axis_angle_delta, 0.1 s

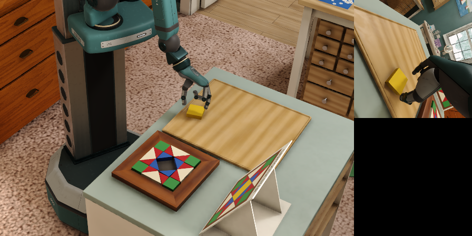R 469 153 61, 24 -22 -94, 72 69 2, 42, tips 15 8 124, 15 86 125, 6 44 74. Base. Camera 1789 -756 1352, -64 41 -65, 51 86 4

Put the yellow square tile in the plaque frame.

position: -0.7 0.8 -0.6; rotation: 0.63 0.61 0.48 1.1; gripper: 4.2; thumb: 0.0 0.0 0.0; index: 0.0 0.0 0.0; middle: 0.0 0.0 0.0
base: 0.0 0.0 0.0
